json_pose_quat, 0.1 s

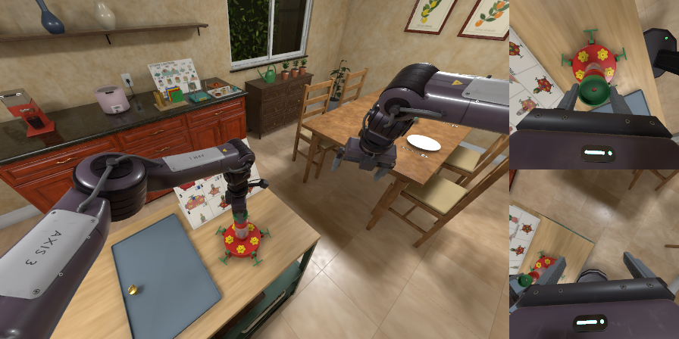R 549 -342 413, 27 -11 -96, -39 -92 -1, 110. L 573 16 203, 0 0 -100, -100 -1 0, 57. Base. Camera 142 -8 804, 75 -5 -66, -7 -100 0
{"right": {"position": [0.549, -0.342, 0.413], "rotation": [0.026, 0.970, -0.195, 0.145], "gripper": 0.110}, "left": {"position": [0.573, 0.016, 0.203], "rotation": [0.000, -0.711, 0.703, -0.001], "gripper": 0.057}, "base": [0.000, 0.000, 0.000]}

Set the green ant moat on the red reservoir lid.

{"left": {"position": [0.573, 0.016, 0.197], "gripper": 0.054}}
